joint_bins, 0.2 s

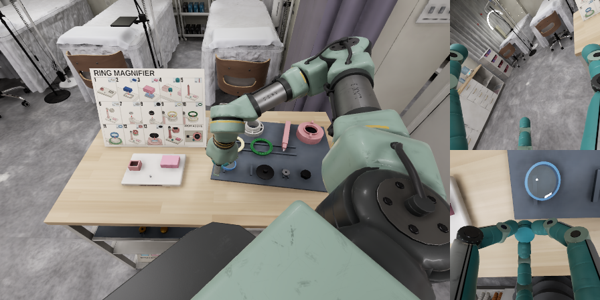R joints 94 61 -117 131 -142 84 45, 402 -295 891, 22 -5 -97, -97 -14 -21, 20, tips 0 -18 145, 15 9 145, -16 8 145. L joints -39 28 81 131 -85 71 -157, 259 475 1121, 96 -27 -10, -28 -94 -19, 142, tips 0 82 147, 71 -41 147, -71 -41 147. Torso joints 393. Base. Head -40 49. Camera 83 -50 1425, 50 -42 -75, -64 -77 0

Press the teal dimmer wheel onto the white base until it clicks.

124 97 140 98 152 126 129 10 128 128 128 128 128 128 128 128 128 128 129 129 128 128 128 129 255 128 128 128 128 128 128 128 128 128 127 128 128 128 128 128
